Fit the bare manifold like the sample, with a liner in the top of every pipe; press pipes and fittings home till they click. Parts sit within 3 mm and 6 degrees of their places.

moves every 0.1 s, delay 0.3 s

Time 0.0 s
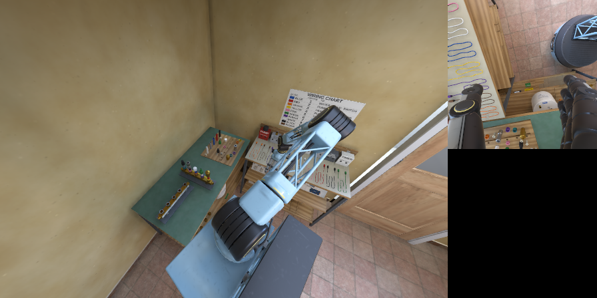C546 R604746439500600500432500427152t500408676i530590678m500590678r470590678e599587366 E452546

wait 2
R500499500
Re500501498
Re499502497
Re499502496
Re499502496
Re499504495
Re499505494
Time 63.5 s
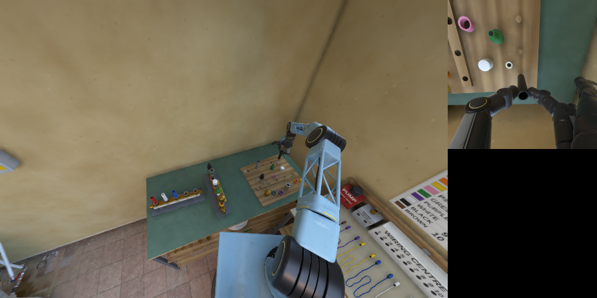C547 R624742469499600505468495595015t500481675i530605671m500519677r470605671e608612368 E503547

R447480474i500497501r500497501
R448481474
R447480474
R446480475
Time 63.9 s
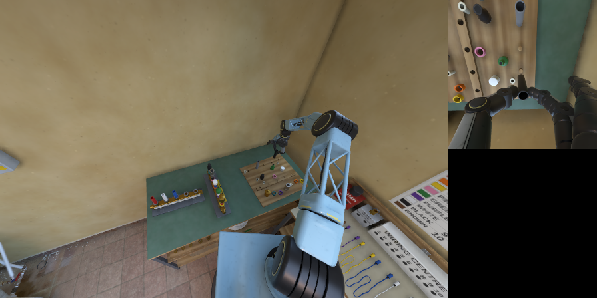C547 R606732461499600505468495595015t500481675i530597675m500519677r470597675e604591365 E503547

R446480475e476468493
R446481475
R447481474
R446481475
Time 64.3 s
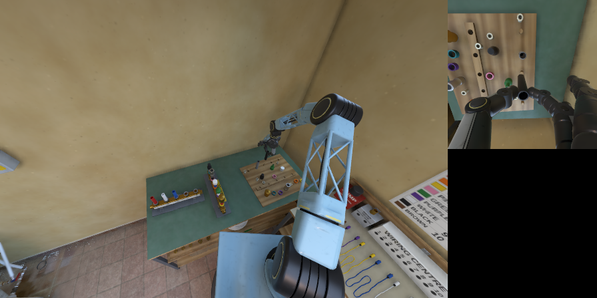C547 R584723450499600505468495595015t500481675i530595676m500519677r470595676e594573362 E503547

R446481475
R447481475
R447480475
R447480475
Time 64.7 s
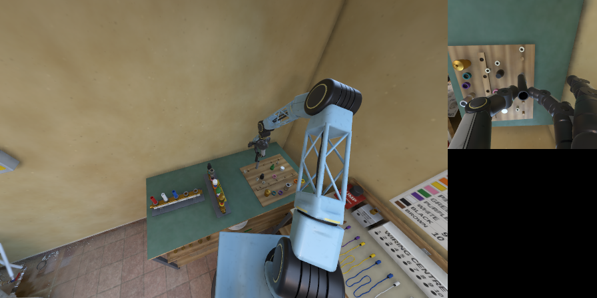C547 R561715439499600505468495595015t500481675i530595676m500519677r470595676e581560359 E503547

R447480475e473480488
R448481474
R448482474
R446482475
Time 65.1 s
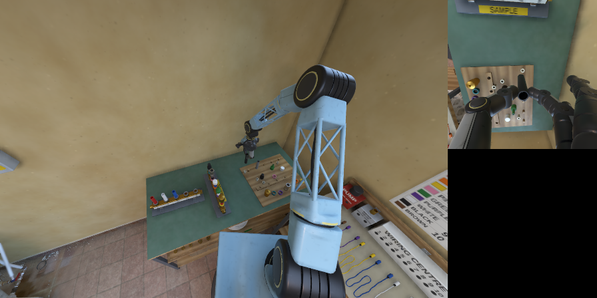C547 R538706428499600505468495595015t500481675i530595676m500519677r470595676e567549354 E503547

R446483475
R447484474
R446485473
R445487474
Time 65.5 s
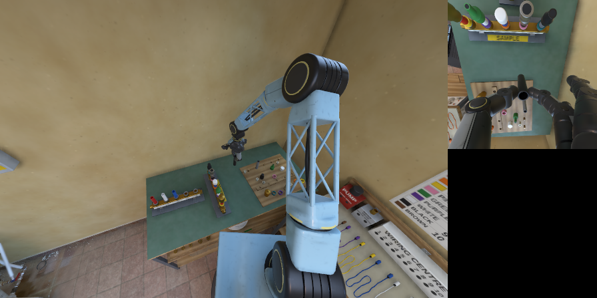C547 R515698417499600505468495595015t500481675i530595676m500519677r470595676e554540349 E503547

R445489474e474494491
R446491474e474496492
R446493474
R444496473499500501500
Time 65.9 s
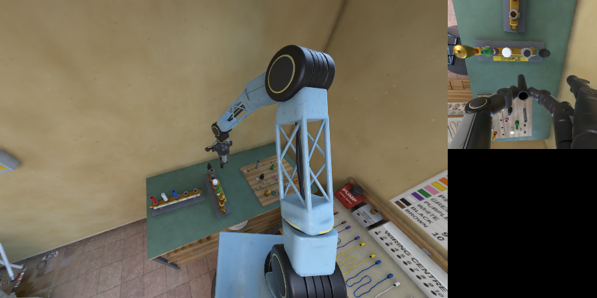C547 R491692406499600505468495595015t500481675i530595676m500519677r470595676e540535343 E503547

R443500473
R445506474
R446511474
R449520475
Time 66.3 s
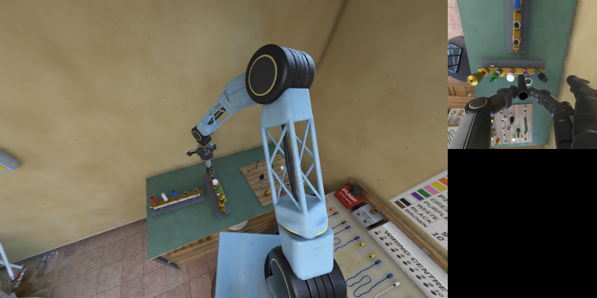C547 R468689395499600504468495595015t500481675i530595676m500519677r470595676e527534339 E503547

R453529478
R461540481
R469547485e463532510
R479549490e469532511
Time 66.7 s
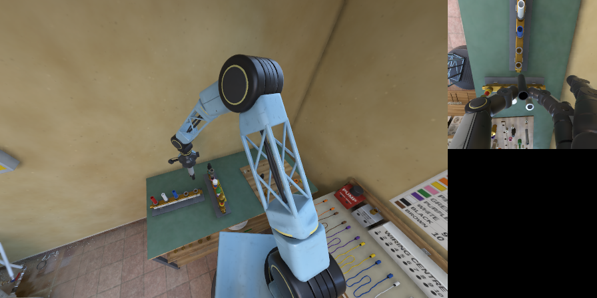C547 R445694384499600504468496595015t500481675i530595676m500519677r470595676e511539338 E503547

R489545495e474530510
R496535497e482523507
R499524500e489515505
R500511501e495507502
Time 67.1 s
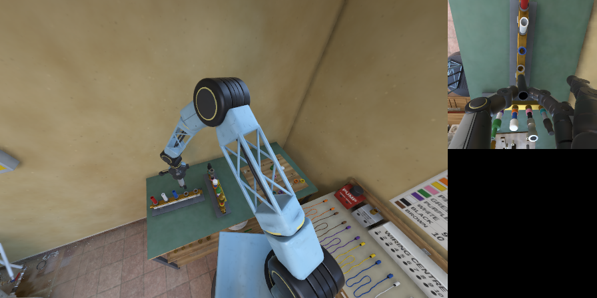C547 R431713378499600504468496595015t500481675i530595676m500519677r470595676e495552342 E503547

R501503500e499502501
hold
hold
hold
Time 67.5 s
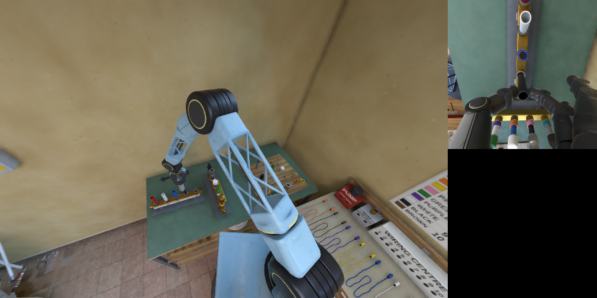C547 R429724377499600504468496595015t500481675i530595676m500519677r470595676e489559344 E503547

R501505500501500500500
R502510500
R501511499501500500500
R501510500
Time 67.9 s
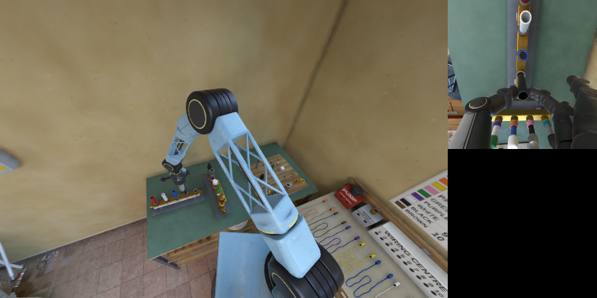C547 R429724377498600504468496595015t500481675i530595676m500519677r470595676e489559344 E503547

R500510499
R499510499
R500510500
R501511500
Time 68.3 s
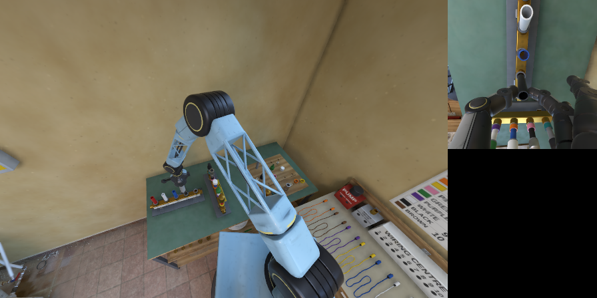C547 R430729377499600505468495595015t500481675i530595676m500519677r470595676e487561344 E503547

R501512500
R500511500
R500510500
R501509500
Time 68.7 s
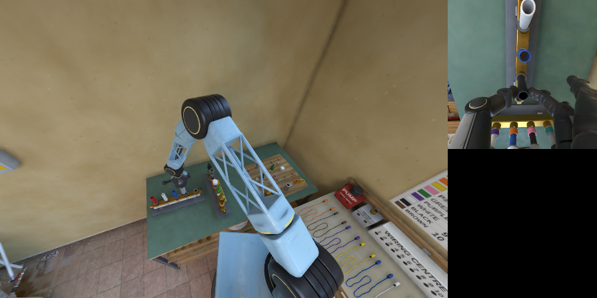C547 R430733377499600505468495595015t500481675i530595676m500519677r470595676e485565345 E503547

R501509500
R500508500
hold
R501507500
